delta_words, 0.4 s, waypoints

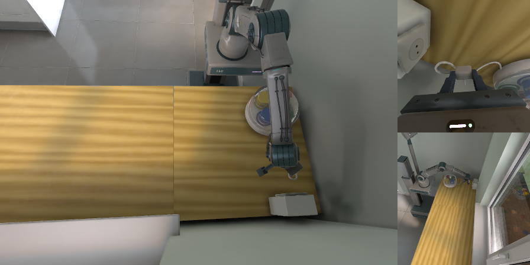R 394 724 152, 49 87 8, -51 21 84, 39. Camera 827, 7 94 34, 100 -8 0

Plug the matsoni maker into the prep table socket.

R left 4 up 3 near 1 tipaway 10 cw 17 tipright 9 close 39
